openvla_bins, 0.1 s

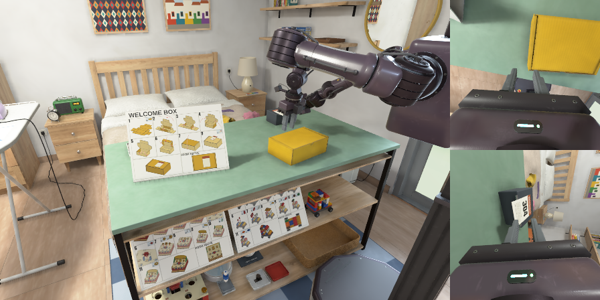R 405 -254 1539, -38 6 92, -22 -97 -3, 26. L 274 -102 1114, -3 84 54, 85 -26 46, 34. Base. Camera 613, -2 -89 -45

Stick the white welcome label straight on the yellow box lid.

126 135 137 143 125 134 60 128 128 128 128 128 128 79 128 128 128
